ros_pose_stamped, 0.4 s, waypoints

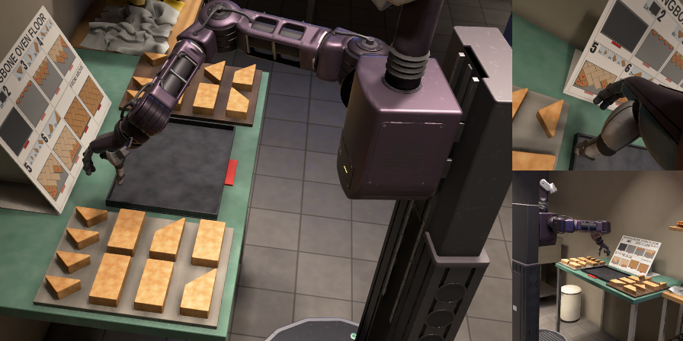R 582 -127 909, 4 8 -100, 86 -51 -1, 58, tips 13 4 105, 20 75 106, 5 75 106, -8 34 55, -18 33 50. Base. Camera 424 962 1876, -11 -75 -65, -99 7 8
pose: {position: {x: 0.5820, y: -0.1266, z: 0.9085}, orientation: {x: -0.867, y: -0.496, z: -0.034, w: 0.024}}
gripper: {position: 0.0582}
thumb: {thumb_x: 0.0127, thumb_y: 0.0040, thumb_z: 0.1047}
index: {index_x: 0.0199, index_y: 0.0745, index_z: 0.1055}
middle: {middle_x: 0.0052, middle_y: 0.0751, middle_z: 0.1056}
ring: {ring_x: -0.0082, ring_y: 0.0336, ring_z: 0.0552}
little: {little_x: -0.0182, little_y: 0.0327, little_z: 0.0498}
base: {forward: 0.0000, left: 0.0000, turn_left: 0.000}

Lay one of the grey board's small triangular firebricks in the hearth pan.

pose: {position: {x: 0.6200, y: -0.0882, z: 0.8767}, orientation: {x: -0.881, y: -0.470, z: -0.044, w: 0.027}}
gripper: {position: 0.0583}
thumb: {thumb_x: 0.0128, thumb_y: 0.0038, thumb_z: 0.1047}
index: {index_x: 0.0198, index_y: 0.0747, index_z: 0.1055}
middle: {middle_x: 0.0052, middle_y: 0.0756, middle_z: 0.1058}
ring: {ring_x: -0.0082, ring_y: 0.0336, ring_z: 0.0551}
little: {little_x: -0.0180, little_y: 0.0327, little_z: 0.0496}
base: {forward: -0.0001, left: 0.0000, turn_left: 0.000}
